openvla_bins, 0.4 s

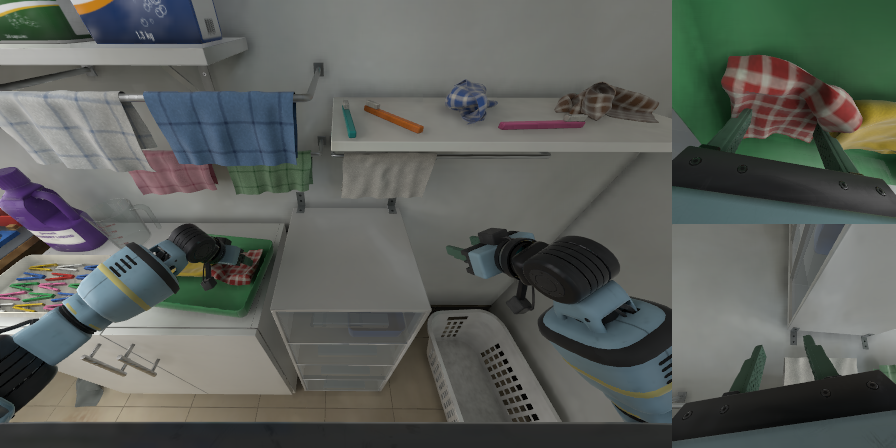R 290 49 509, -10 -5 99, -93 35 -8, 51. L -316 118 706, 5 36 93, -99 -9 9, 82. Base. Head 0 43. Camera 1398, 0 -73 -68

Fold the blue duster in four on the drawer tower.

128 128 128 128 128 128 118 129 105 105 129 129 127 191 128 128 128 128 128
